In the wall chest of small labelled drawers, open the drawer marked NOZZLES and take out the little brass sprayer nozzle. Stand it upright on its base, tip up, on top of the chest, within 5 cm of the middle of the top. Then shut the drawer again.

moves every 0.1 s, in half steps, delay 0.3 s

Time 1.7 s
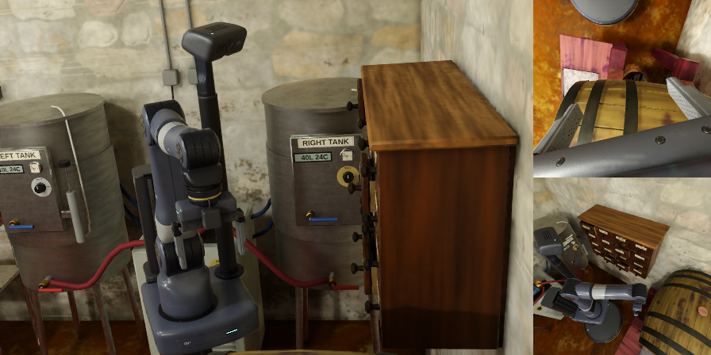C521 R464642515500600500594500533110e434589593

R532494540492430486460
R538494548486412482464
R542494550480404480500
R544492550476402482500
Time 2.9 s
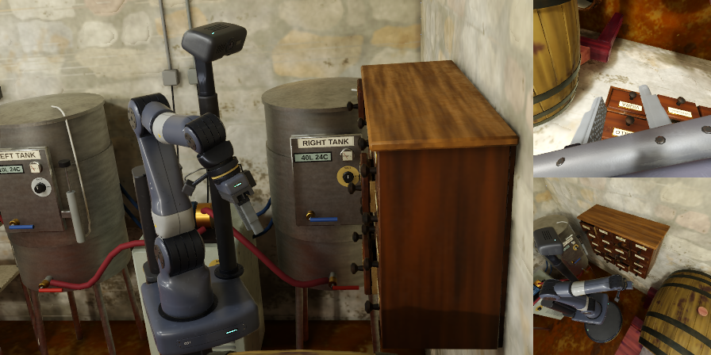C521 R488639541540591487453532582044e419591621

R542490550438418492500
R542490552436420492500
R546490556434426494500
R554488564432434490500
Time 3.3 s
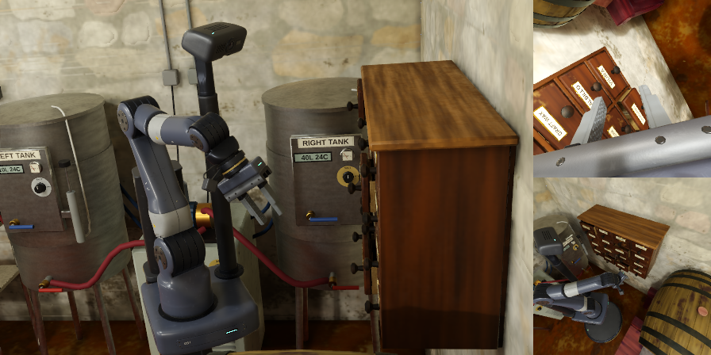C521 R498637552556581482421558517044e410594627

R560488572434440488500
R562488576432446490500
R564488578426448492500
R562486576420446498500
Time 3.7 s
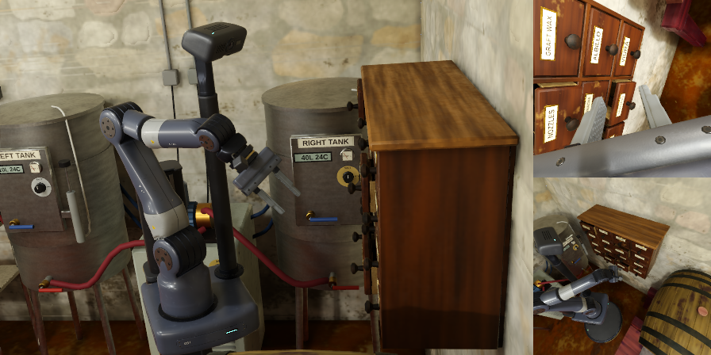C521 R509635565571567478434552446044e397598624

R556488572420448504500
R550490566430456506500
R540494554448468508500
R528496536470484506500
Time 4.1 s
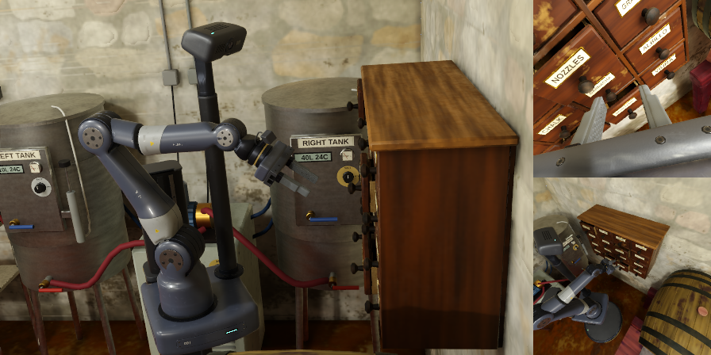C521 R523632582582552475466508406044e393597607

R516496520488494502500
hold
R500500500
hold
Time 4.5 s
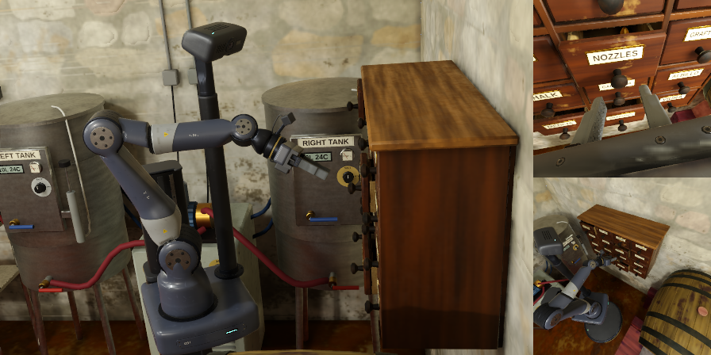C521 R531631593584548474486474404044e399594600

hold
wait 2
R496500498500498500500
R496500496
R498498498500500500500
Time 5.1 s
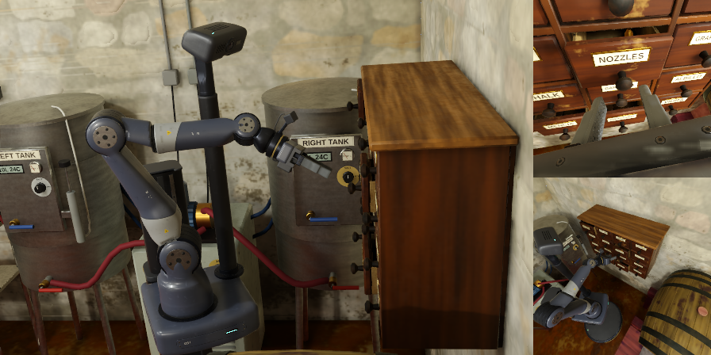C521 R532631593584548475486474404044e399594600

hold
hold
R506506496
R518514492
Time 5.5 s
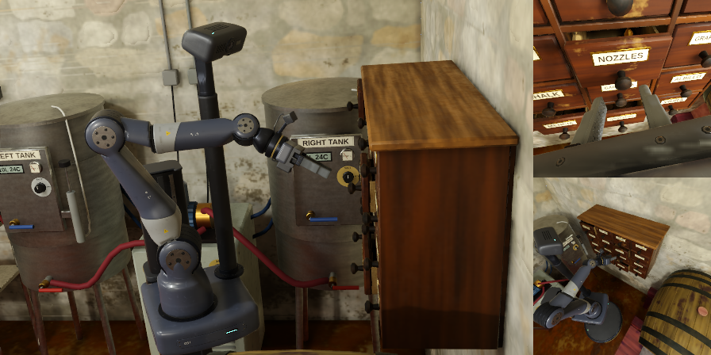C521 R531631593584548475487474404044e398594601

R534524488
R544530486
R548534486
R548534484
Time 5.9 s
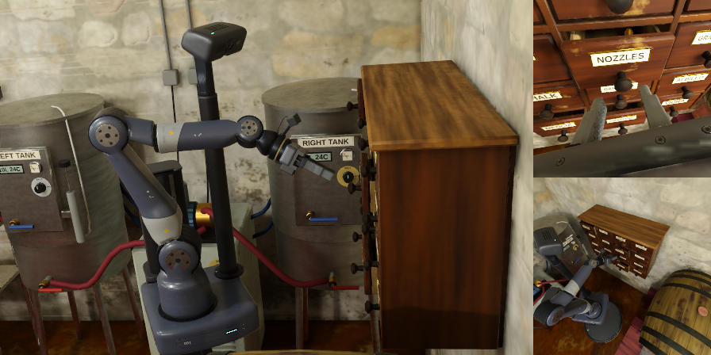C521 R536634591584548475487474404044e403593602

R536526488
R522516492
R508506496
hold
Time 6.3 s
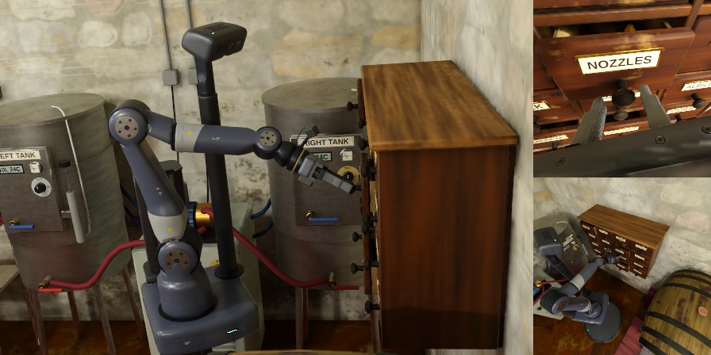C521 R546641589584549475487474404044e415590603

hold
R498498498
hold
R498498498500500500479
R498500500
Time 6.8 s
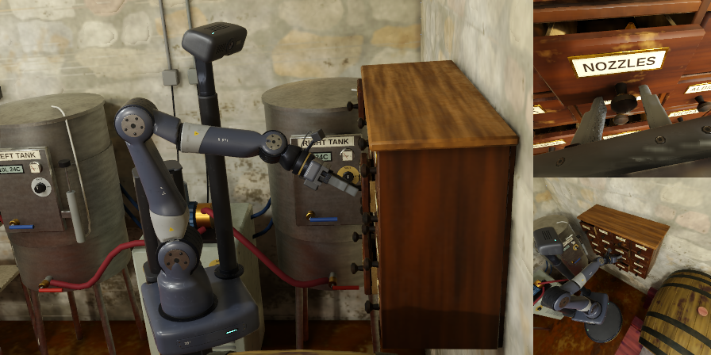C521 R547642588584548475487474404044e417590603

hold
hold
hold
hold
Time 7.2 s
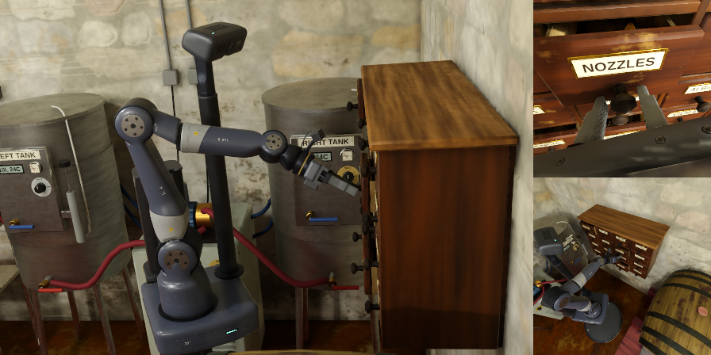C521 R547642588584548475487474404032e417590603

R498500502500500500492
R490500504500500502500
R478500506500500504500
R456500508500502506500
R438500510502502510500
R420500514502502514500
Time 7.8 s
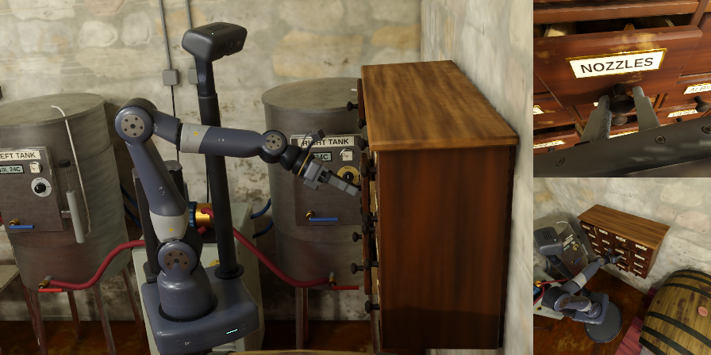C521 R546642588584549475487474404029e415590603

R406500516500504516500
R400500516500502516500
R404500516500502516500
R418500514500502514500
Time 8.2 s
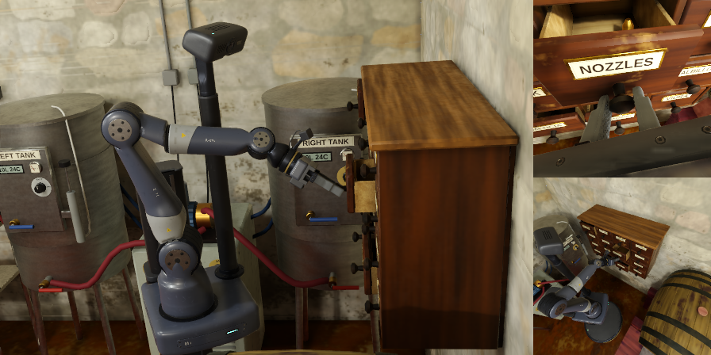C521 R533642589579555474486475404029e402593602

R434500514500500510500
R454500510500500508500
R470498510
R484498508
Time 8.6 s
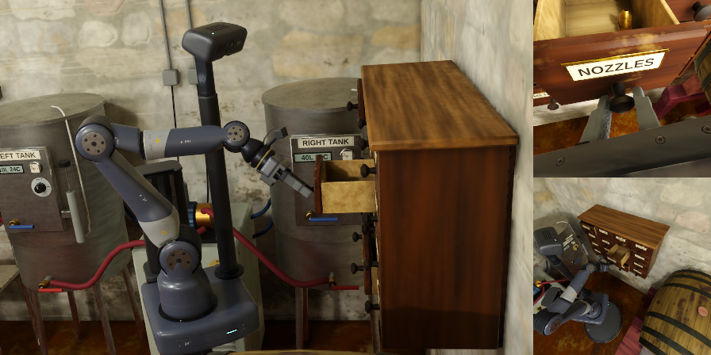C521 R516643591573562472486474404029e388599598

hold
hold
R498498502500500500500
hold
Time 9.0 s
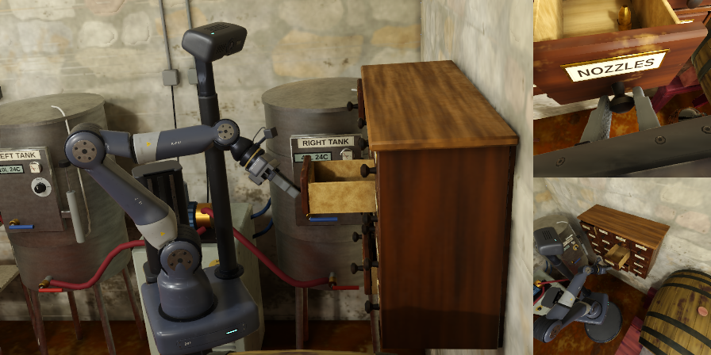C521 R511643592572564472486474404029e386601597

hold
hold
R498500500
hold
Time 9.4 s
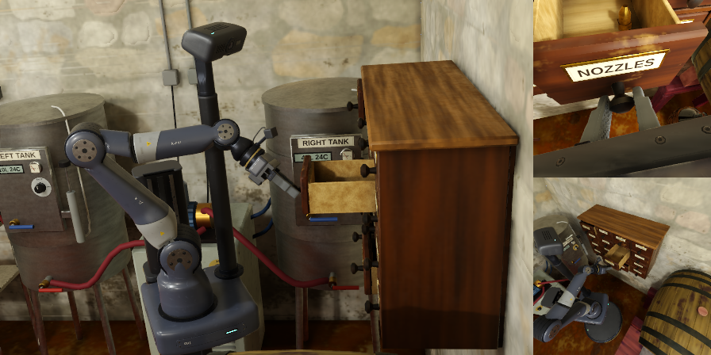C521 R511643592572564472486475404029e386601597

hold
hold
hold
hold
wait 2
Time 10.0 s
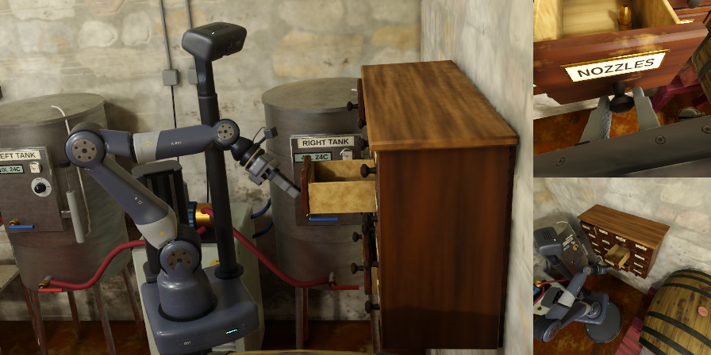C521 R511643592572564472486475404029e386601597

R500500500500500500510
R500500500500500500509
hold
R498498498
hold
R492494504
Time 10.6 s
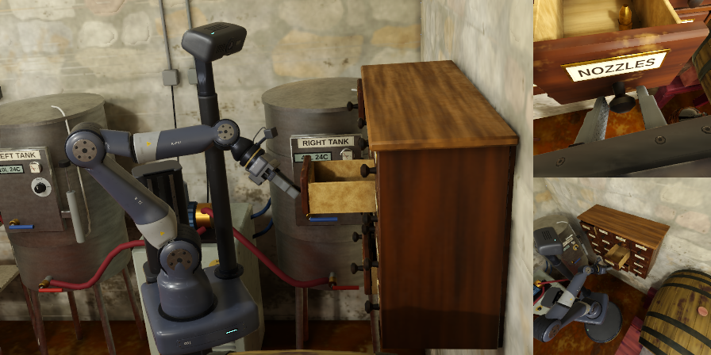C521 R511643592572564472486475404038e386601597

R486486510502502502500
R478474512504508502500
R474464512506512500500
R484450504510516498500
R498440492512520498500
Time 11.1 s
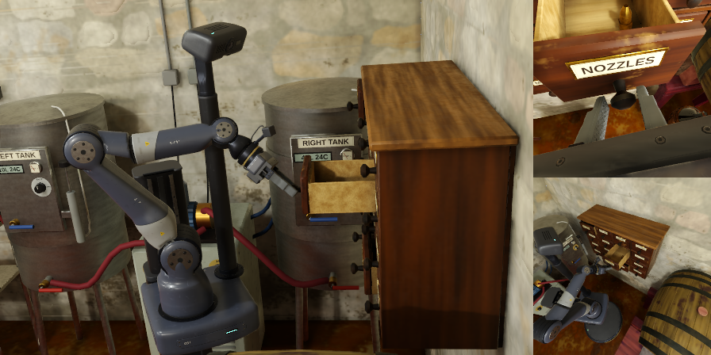C521 R509641594571565472485475404038e385602594

R514432480516526496500
R528428470518532496500
R542444466516534496500
R554468470512534498500
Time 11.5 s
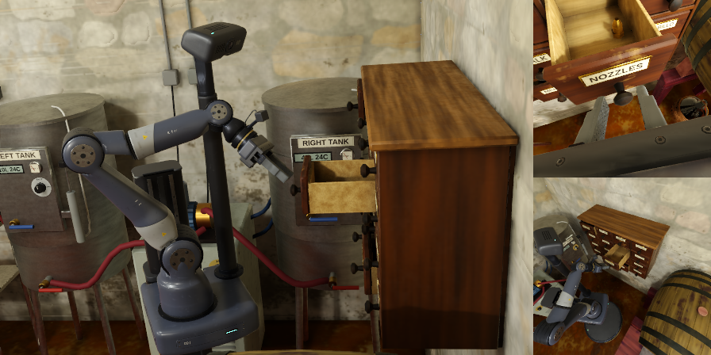C521 R507629594568566468472483406038e387600593

R564490474506538500500
R570506478502544500500
R572524482502548502500
R572538486502548502500
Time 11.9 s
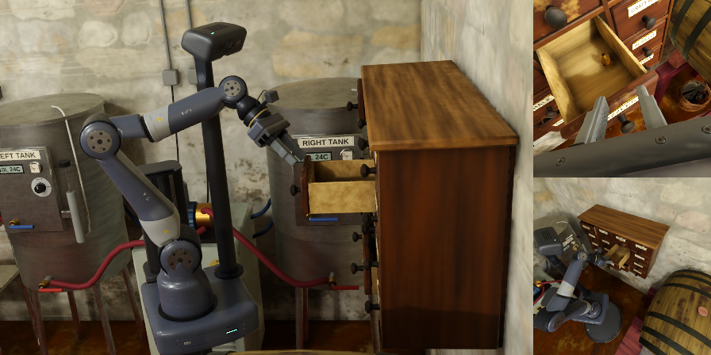C521 R517619587560569458447494415038e403593599

R564544488502542500500
R554542488502534500500
R536530490502522500500
R520518494500512500500
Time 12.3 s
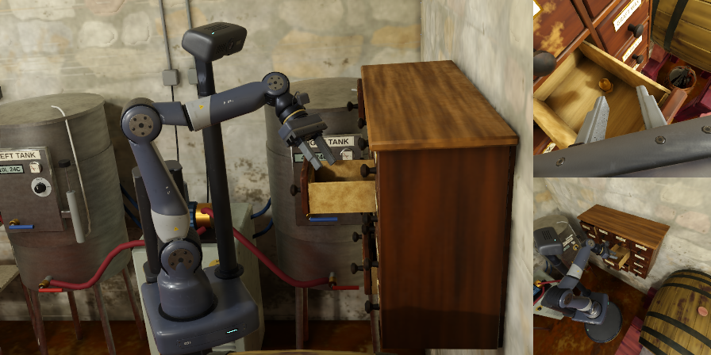C521 R533625583540571442421495439038e429589603

R506508496
hold
R498500498500500500500
hold
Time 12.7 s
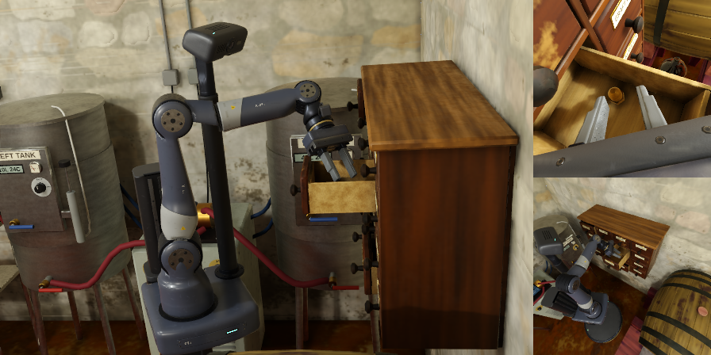C521 R541631581531571437413495452038e439589605

R498500500500500500493
R502502498500500498500
R510506494
R518516488500500496500
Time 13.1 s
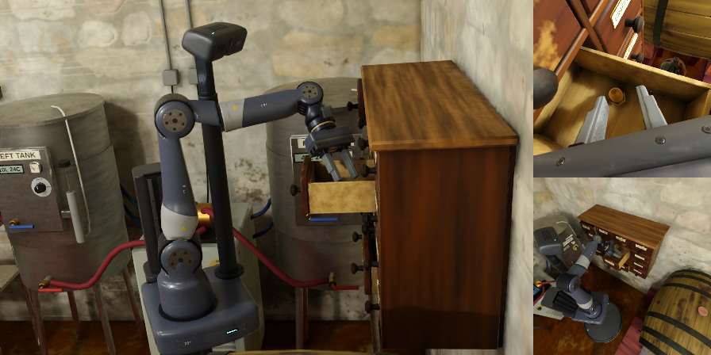C521 R541631581531571437413495452037e440589605

R524526484500500494500
R518530484500500492500
R510526486500498494500
R504520488500498494500
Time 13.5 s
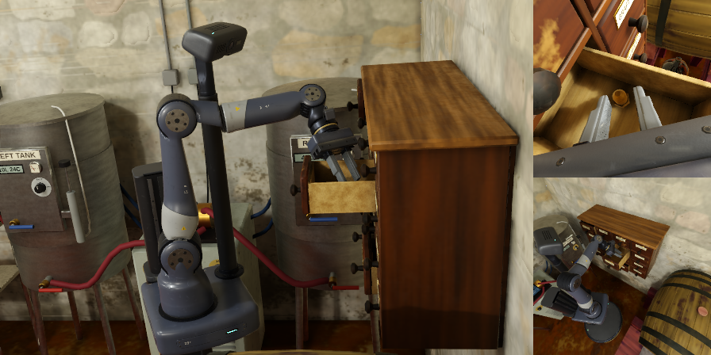C521 R544634580532570437412497452031e442589605

R502516492498500496500
R498508496498500498500
hold
hold
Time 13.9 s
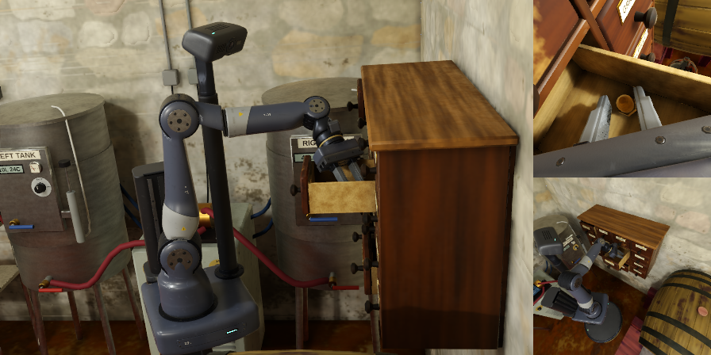C521 R547640577536569437413500451031e443589605

hold
hold
hold
hold
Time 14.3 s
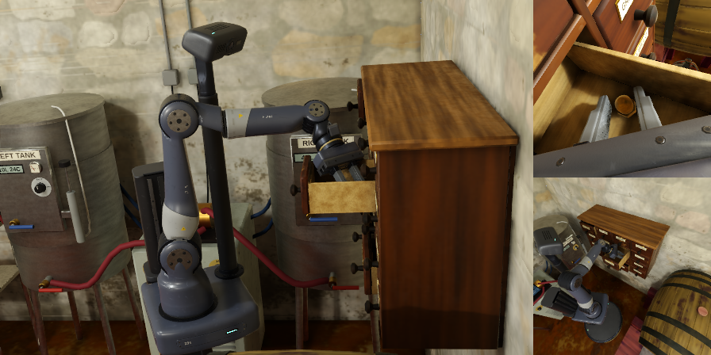C521 R547640577536568436413500451031e442589605

R498498500
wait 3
R496498498500500500483
hold
hold
R498500500
hold
hold
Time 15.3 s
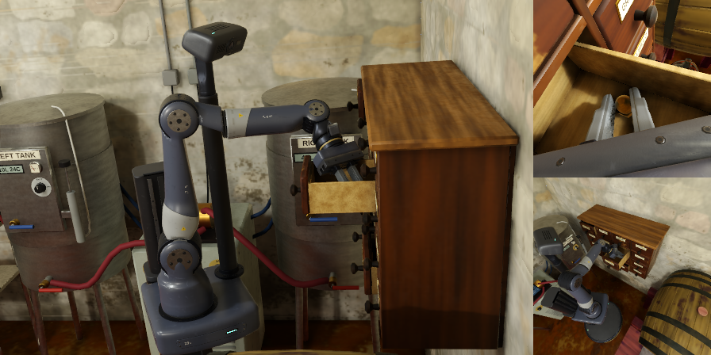C521 R547640577536568436413500451019e442589605

R498496500500498500494
R496490502500496500500
R494482506502492500500
R492474510502488500500
R488464516500482500500
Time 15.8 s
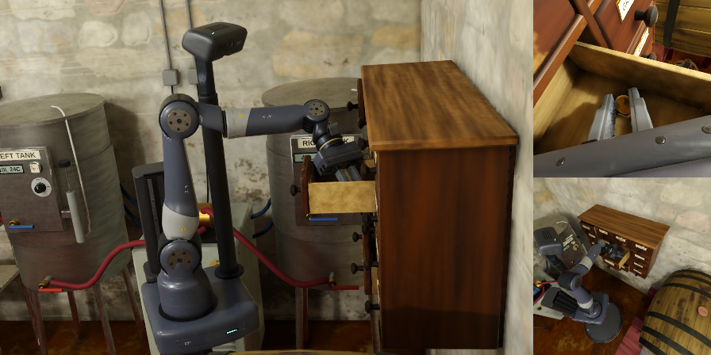C521 R547640577536568436413500450019e442589605

R482452524500474500500
R478450526500472498500
R476456524500478496500
R478466520500486496500
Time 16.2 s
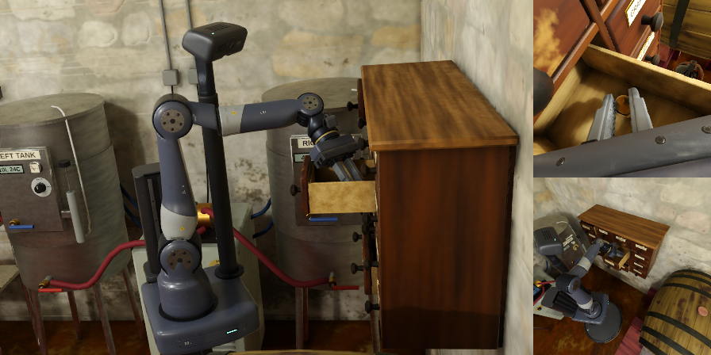C521 R545633580543568441420500441019e434589604

R482476514500492498500
R490488506
R496494502
hold
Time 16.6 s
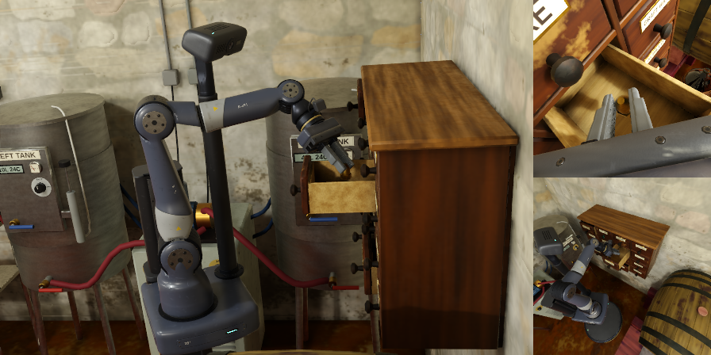C521 R541625586553567448429502429019e426589602

hold
R496488500502496500500
R496474502502490500500
R496450506506484500500
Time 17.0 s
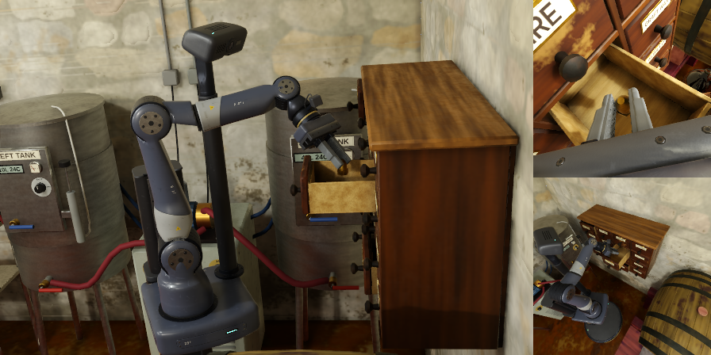C521 R540624586553567449430502429019e426589602

R500428510508476500500
R510410512510468498500
R520400514510466496500
R526396518508468496500
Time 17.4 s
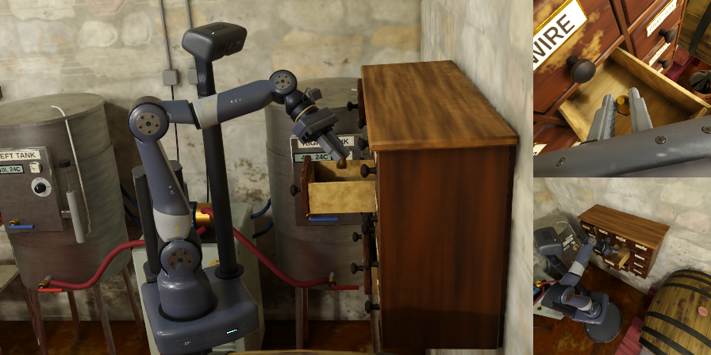C521 R540616588558569456437504423019e423589602

R526398520504470496500
R524404520502474494500
R526414520500480492500
R536436518498484492500
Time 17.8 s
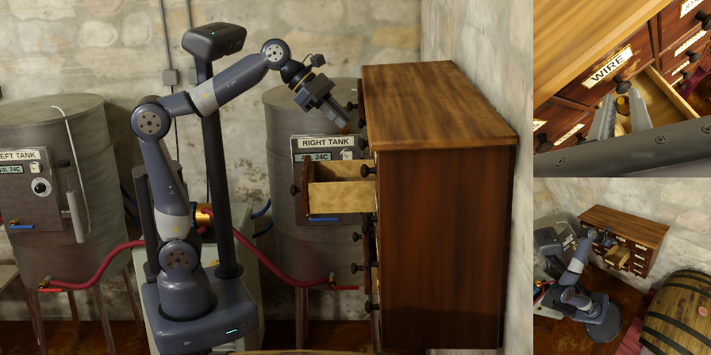C521 R545594591567570476458510410019e430589603

R550458518496490492500
R572478520492494492500
R592488524488494490500
R600496526486496488500
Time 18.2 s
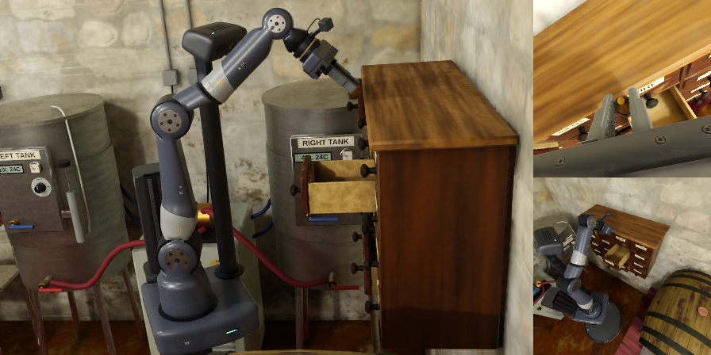C521 R552577596573566486472511405019e444590604

R594500526488500490500
R576510520490504492500
R556520514494504496500
R532516508496502498500
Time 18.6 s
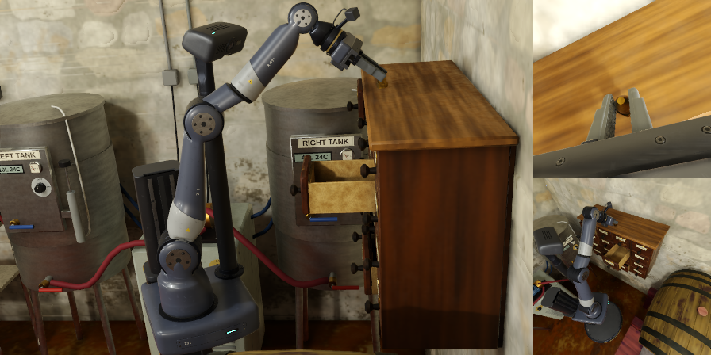C521 R573575601578560483475504403019e466596607

R520512504498502498500
R508506502
hold
hold
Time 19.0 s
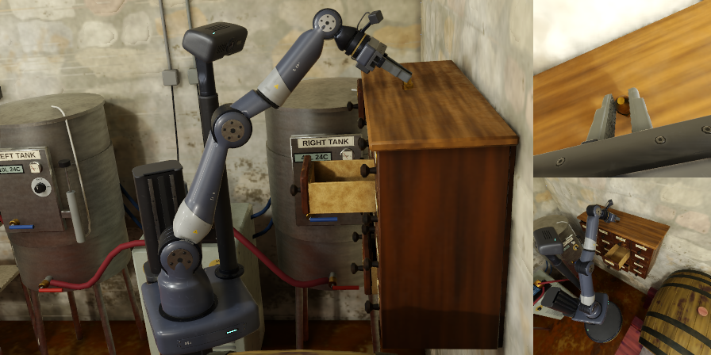C521 R585579604579557478473500404019e474600609

R496498498
hold
R496504498
R496508498
R496508498
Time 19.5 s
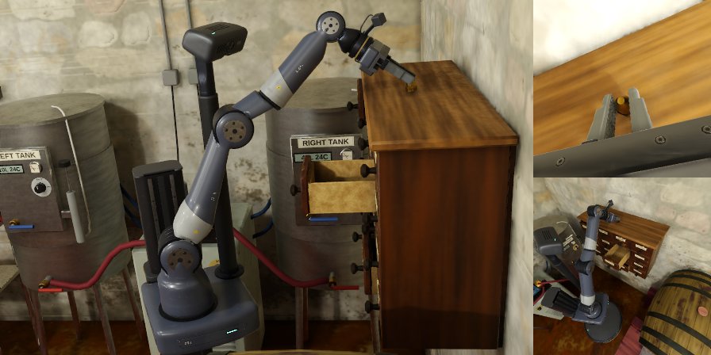C521 R585579604579557478473501404019e474600609

R498510498
R498498498
hold
hold
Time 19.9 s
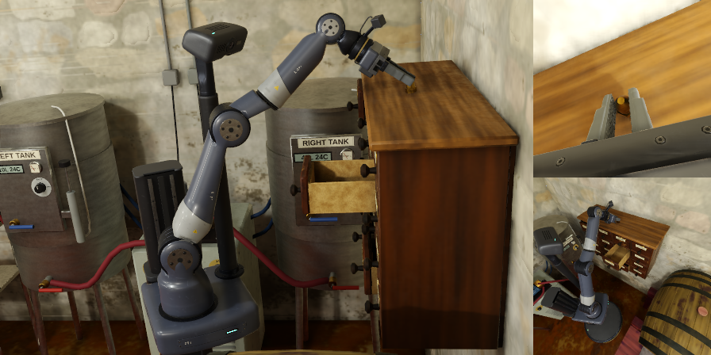C521 R585581604580556478473501404019e471598609

R496498500
hold
hold
R498500498500500500525
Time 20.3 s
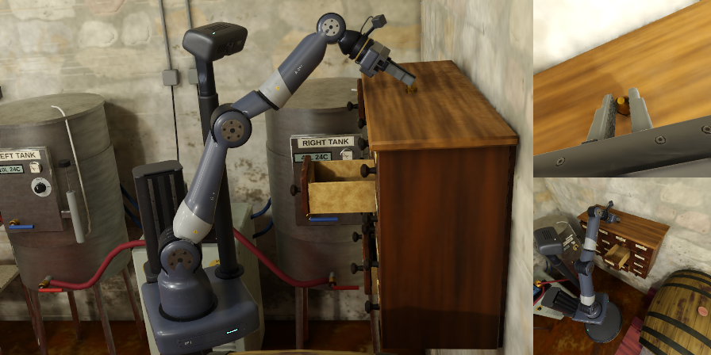C521 R585581604579557478473501404019e473599609

hold
hold
hold
hold
hold
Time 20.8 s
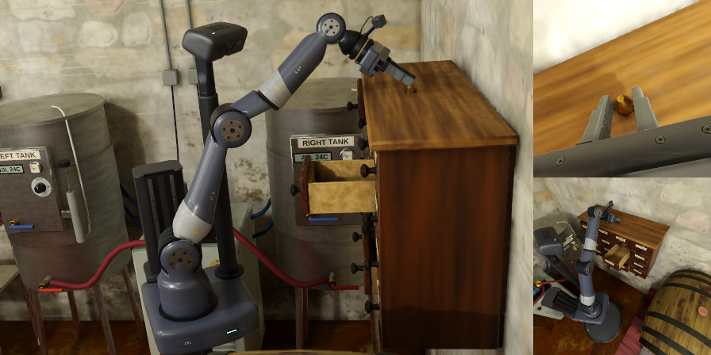C521 R585581604579557478473500404036e473599609

R494496500
R486494502
R472494502502498500500
R456494498504496502500
R440492490506494502500
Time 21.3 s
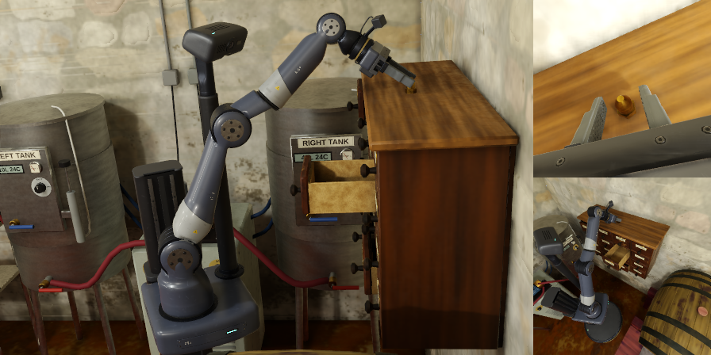C521 R585580604579557478473500404044e472598609

R422496480506492502500
R408502472506492504500
R402508472506492506500
R406520476506496504500
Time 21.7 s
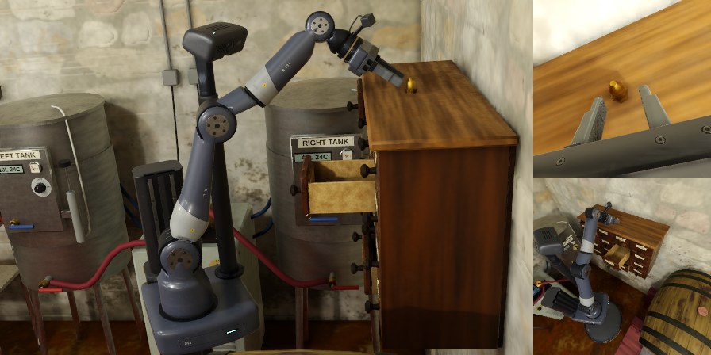C521 R575579603579559483476503403044e456592606

R412540480502500504500
R416558484498502506500
R418568488494500506500
R418572490490500506500
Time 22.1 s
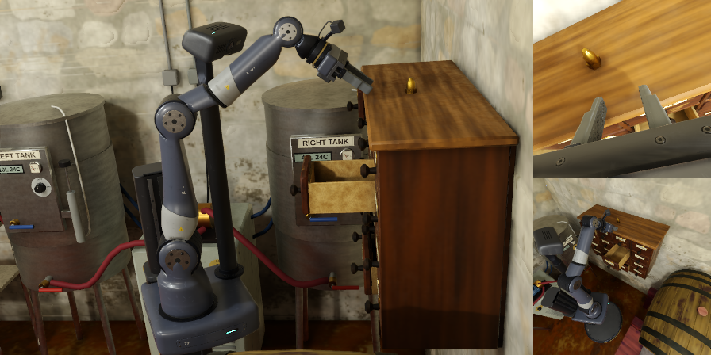C521 R554583598578561488480507402044e432589603

R418572492488500506500
R418570496486498508500
R418570498486496508500
R418570500486494508500
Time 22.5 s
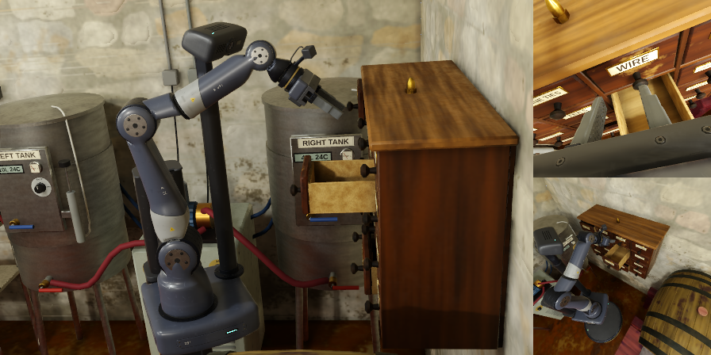C521 R536598596576563485480500402044e410591602

R420568502484492508500
R428570502484494506500
R448574498484496506500
R472574496486498506500
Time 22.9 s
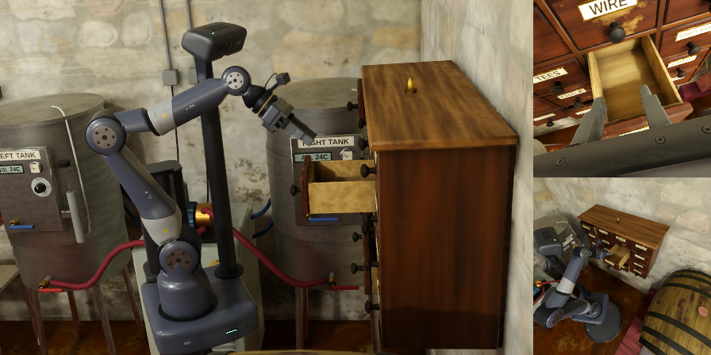C521 R519614596573565480484489402044e392597599

R496568494490500504500
R512556490492500502500
R524542488496500498500
R538532486498500494500
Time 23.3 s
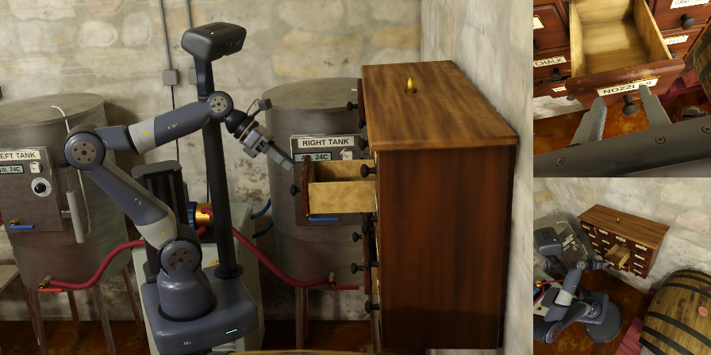C521 R509630596572565475487477404044e385601594

R564524484498498492500
R588520482498496488500
R606518480498496486500
R610510482498498486500
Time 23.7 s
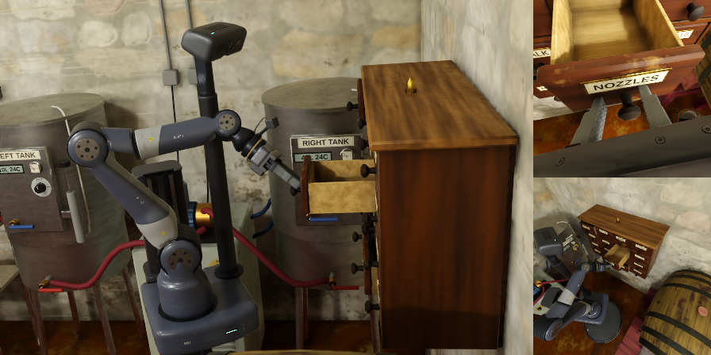C521 R516638593573562473487474404044e391598598

R610506482498498484500
R602502484498496484500
R582502486498498490500
R562500488498500494500
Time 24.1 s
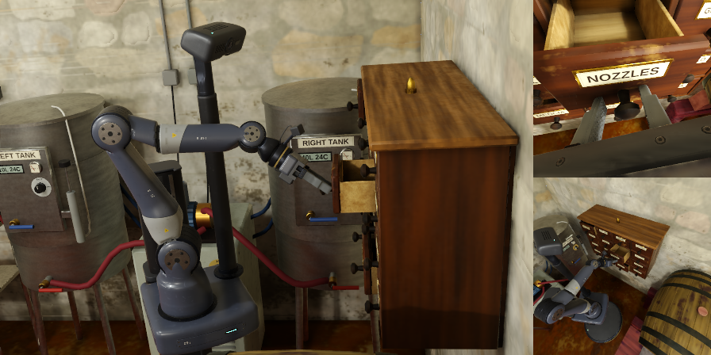C521 R537641590580554474487474404044e411591603

R544500492
R530498494
R520498494
R516498494
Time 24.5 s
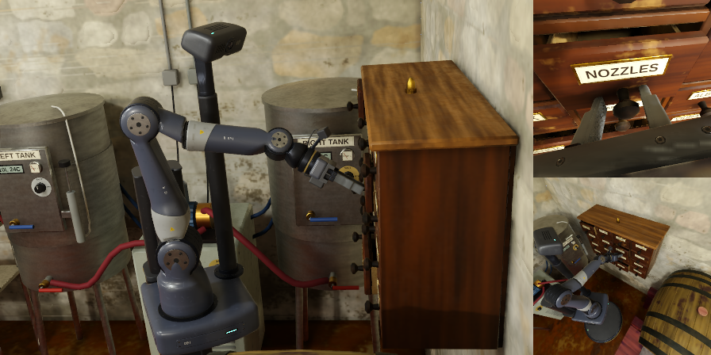C521 R553641588584549476487474404044e424589603

R512498496
R510498496
hold
hold
